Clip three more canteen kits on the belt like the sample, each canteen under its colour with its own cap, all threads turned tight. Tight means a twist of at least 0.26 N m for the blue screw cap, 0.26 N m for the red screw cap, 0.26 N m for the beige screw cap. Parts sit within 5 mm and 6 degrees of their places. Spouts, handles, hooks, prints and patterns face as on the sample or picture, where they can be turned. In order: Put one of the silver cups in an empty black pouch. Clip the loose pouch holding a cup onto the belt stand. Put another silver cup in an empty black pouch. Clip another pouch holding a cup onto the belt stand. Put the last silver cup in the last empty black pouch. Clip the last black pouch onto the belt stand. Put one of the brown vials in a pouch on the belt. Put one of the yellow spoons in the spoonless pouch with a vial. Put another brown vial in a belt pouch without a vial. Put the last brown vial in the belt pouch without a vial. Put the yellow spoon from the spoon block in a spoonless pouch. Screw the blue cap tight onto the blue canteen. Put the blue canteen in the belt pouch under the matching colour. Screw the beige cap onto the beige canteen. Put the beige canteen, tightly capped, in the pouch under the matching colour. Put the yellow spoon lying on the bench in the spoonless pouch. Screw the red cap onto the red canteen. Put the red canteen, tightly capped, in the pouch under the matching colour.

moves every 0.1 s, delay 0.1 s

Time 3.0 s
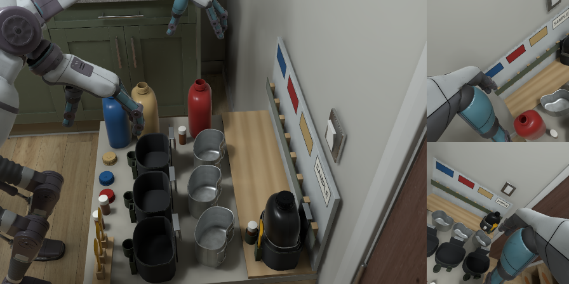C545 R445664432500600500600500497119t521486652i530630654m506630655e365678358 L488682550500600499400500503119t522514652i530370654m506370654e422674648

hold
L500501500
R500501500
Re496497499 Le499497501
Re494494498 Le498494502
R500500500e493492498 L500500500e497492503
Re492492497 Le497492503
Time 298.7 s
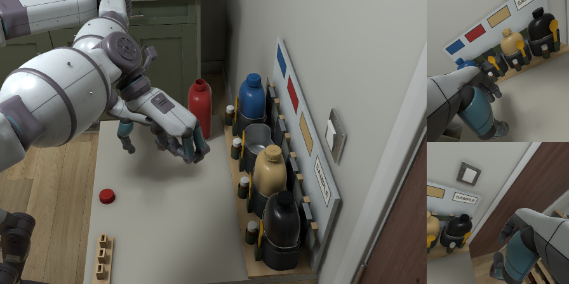C545 R486683426512599491581485443011t524536633i526580636m509554593e403618345 L453734483505600501406505467057t521481653i533403655m509403655e423681590

L453533478500484504500e529478447
L454536479500484504500e527479443
L458538481500486504500e523481441
L464538483500488503500e519479441
L474535488500491502500e513487452
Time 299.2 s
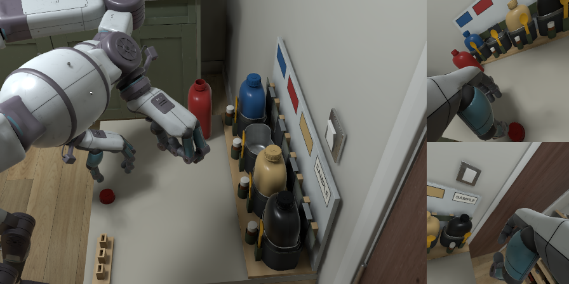C545 R486683426512599491581485443011t524536633i526580636m509554593e403618345 L431750472501600500417501444057t521481653i533403655m509403655e437672565

L486528494501495502500e508498473
L494519498
hold
L500502500
hold
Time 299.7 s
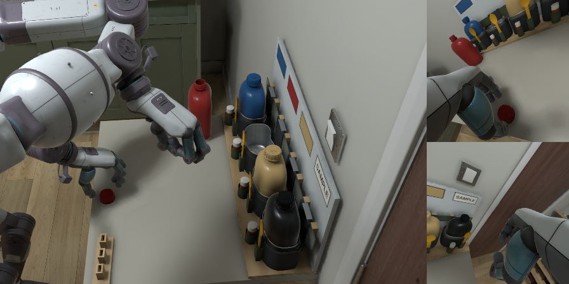C545 R486684426512599491581485443011t524536633i526580636m509554593e403618345 L426761469499600500421499438057t521481653i533403655m509403655e441671552

hold
hold
hold
L500509500
L500517499499500499500t500497500i500502500m500502500
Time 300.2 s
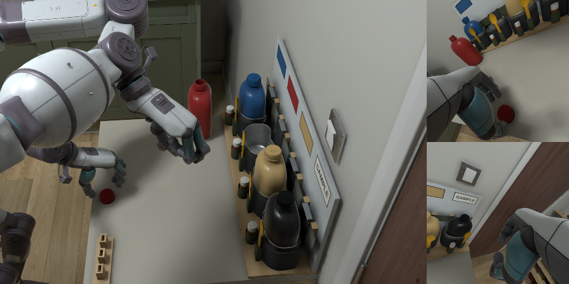C545 R486684426512599491581485443011t524536633i526580636m509554593e403618345 L426761469499600500421499438057t521481653i533403655m509403655e441671552

L500522499t500494500i500505500m500505500
L501518499m500505500e500511497
L500511500t500496500i500505500m500505500e500505497
L500504500t500497500i500505500m500505500
Lt500497500i500505500m500505500
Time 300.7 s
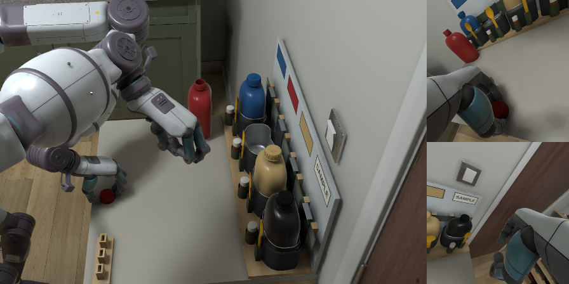C545 R486684426512599491581485443011t524536633i526580636m509554593e403618345 L426769469499600500421499438045t521475653i533409655m509410655e441676551

Lt500497500i500505500m500505500
Lt500496500i500505500m500505500
Lt500501500i500505500m500501500
Lt500499500i500501500m500501500
Lt501485497i499505498m499507497
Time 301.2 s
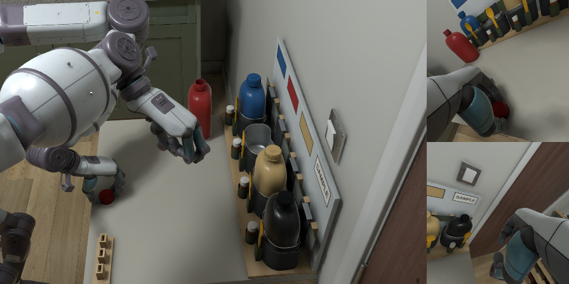C545 R486684426512599491581485443011t524536633i526580636m509554593e403618345 L426769469500600500421499438039t521474653i534416655m509414655e441676551

Lt502471493i499511497m499513495
Li499512497
Li499513497m500513496
hold
hold
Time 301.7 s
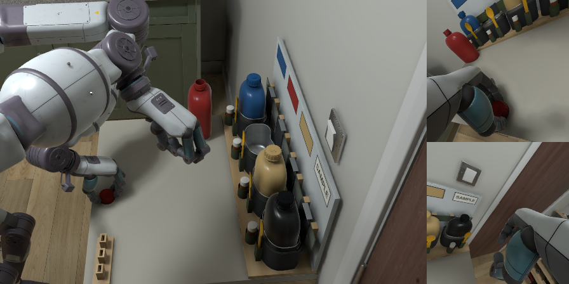C545 R486684426512599491581485443011t524536633i526580636m509554593e403618345 L426769469500600500421499438034t521471653i534416654m509415654e441676551

L502491501500499500500t503474493
L505483503500498500500
L516479509500496500500e497481517
L526481515500494501500
L539480521500491500500t503471492i498514496m499515495
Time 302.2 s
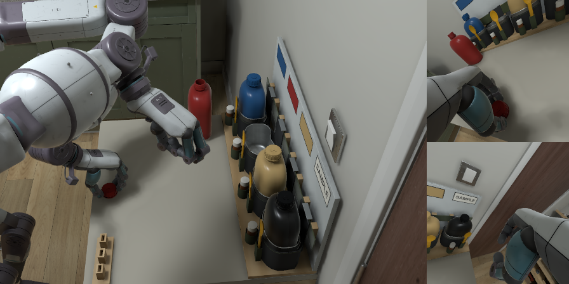C545 R486684426512599491581485443011t524536633i526580636m509554593e403618345 L430763471500600500424499435034t521471653i534416654m509415655e440673554

L544480525500489500500e489483533
L547479527500489500500e488481532
L547478527500489500500e488482529
L545476527500488500500t504470491e488485527
L544473528500488499500e488484524
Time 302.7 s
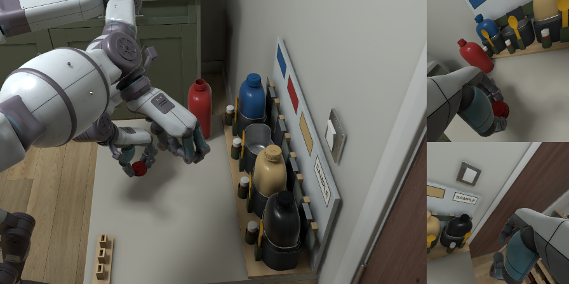C545 R486684426512599491581485443011t524536633i526580636m509554593e403618345 L452752484499600499437498423034t521471653i534416654m509416655e435664569

L541470529501488499500t504469491i497515496m499516494e489473519
L538469531501488499500e489465514
L536465530501487500500t504467489i498517495e488467514
L534461530500487499500t504465488i498518495m499517493e487471514
L530463531500487500500t504464488m499518493e487467509
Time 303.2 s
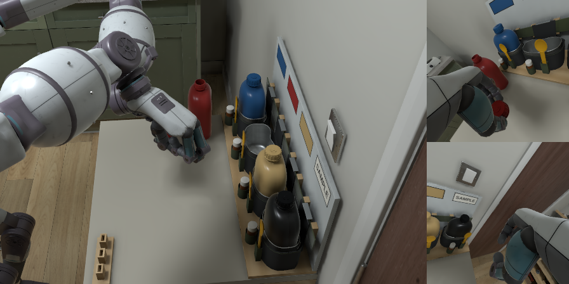C545 R486683426512599491581485443011t524536633i526580636m509554593e403618345 L471736500499600499455498411034t522470653i534416654m509416655e428650579

L530460532500488500500e486467509
L530459531501487500500i497519494e487472509
L528462533501487500500e487470505
L526465537501485499500e487472505
L524470542501483499500e488483509
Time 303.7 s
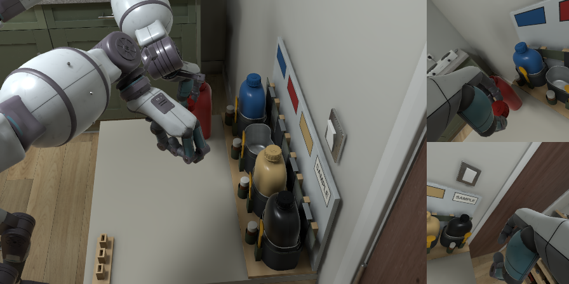C545 R486684426512599491581485443011t524536633i526580636m509554593e403618345 L485717516499600498476498403034t522470653i533416654m509416655e422636583

L518482547500481500500e490497514
L513491549500481500500e490503517
L509502547501482500500e492507516
L506508540501484500500e494510514
L504514525501490500500e497509509
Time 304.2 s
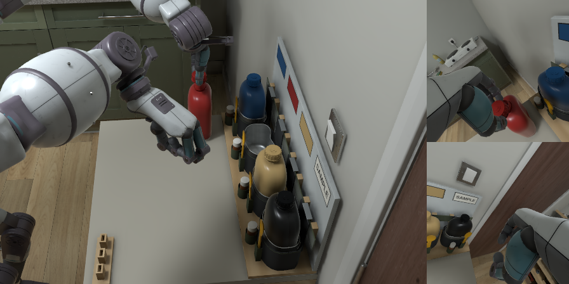C545 R486684426512599491581485443011t524536633i526580636m509554593e403618345 L491711539500600498507498400034t522470653i533416654m509416655e416633590

L501517512e501508503
L500513502501499500500
L500505500
hold
hold
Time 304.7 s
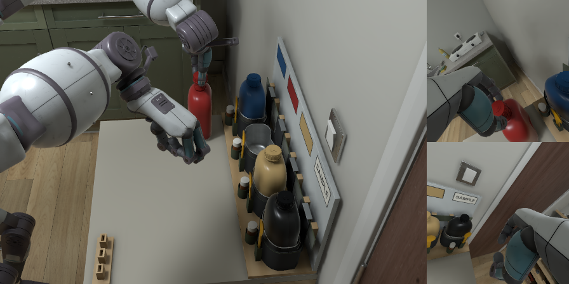C545 R486684426512599491581485443011t524536633i526580636m509554593e403618345 L492717544500600499514499401034t522470653i533416654m509416655e416637592

hold
L500505501
L500510502500500499500
L499514502
L500513501
L500513500
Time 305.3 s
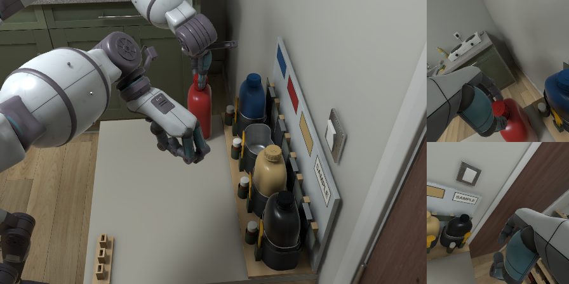C545 R486684426512599491581485443011t524536633i526580636m509554593e403618345 L492719545501600499514499401033t522470653i533416654m509416654e416638592

L500516500499501500500
L500514500499507500500t502464488m500516495
L501513500500514500500e495501507
L500512500500524500500e490498512
L500511500500532500500e484500520
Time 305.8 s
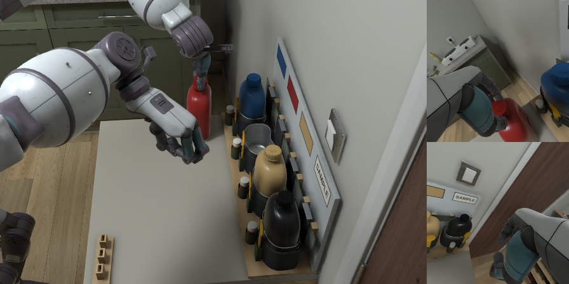C545 R486684426512599491581485443011t524536633i526580636m509554593e403618345 L492721544500600499502499400034t523470653i533416654m508416653e415639594

L499511501500541499500e476501529
L500512502499547499500e469504536
L499512502499550499500e464515543
L499512501499551499500e462529546
L500512501499551499500e459529545
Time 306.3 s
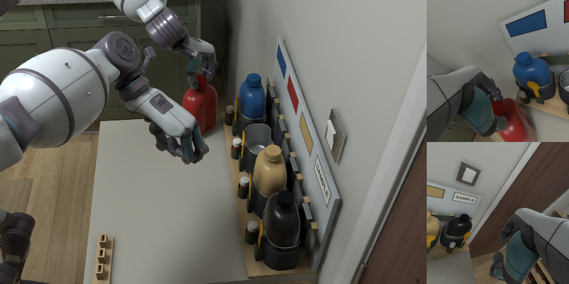C545 R485683426512599491581485443011t524536633i526580636m509554593e403618345 L492721544499600499434499425034t523471653i533416654m508416653e403639607

L500512502498551499500e459526539
L499512502498549499500e460520534
L499512502498547500500
L500512502498543500500
L500512502498540500500
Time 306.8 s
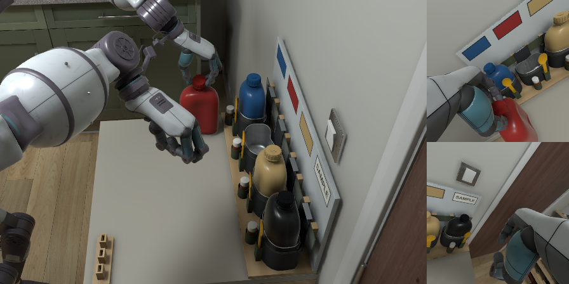C545 R485683426512599491581485443011t524536633i526580636m509554593e403618345 L491721544500600501400500497034t523471653i533416654m508416653e385648623

L500513502497537501500e487512510
L500513502497536501500e492508506
L501513502498535501500
L501512502498534501500e502518502
L501513501498535501500e508528500
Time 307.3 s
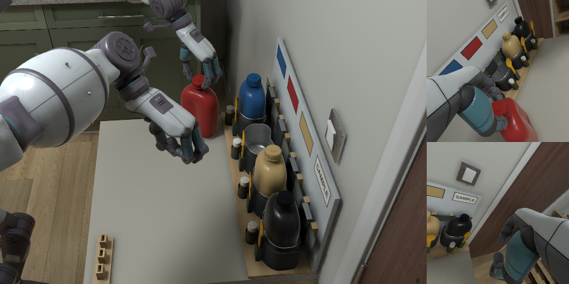C545 R485683426512599491581485443011t524536633i526580636m509554593e403618345 L491720544501600500417501556034t523471653i533416654m508416653e380652627

L501513501498536502500e513531498
L500513502499536502500
L500513501499536502500
L500513501499534502500
L501513500499529502500
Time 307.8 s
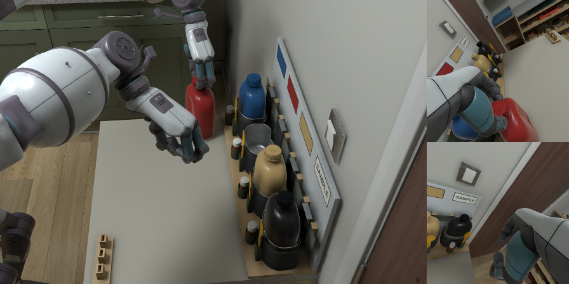C545 R485683426512599491581485443011t524536633i526580636m509554593e403618345 L491720545503600499462502593034t523471653i533416654m508416653e385662625

L501512501500521501500e515504490
L500509501
L500506502t501476494i499512497m500511497
L500505501500501502500t500494499i500503499m500503499
Lt501501500i499500500m500501499
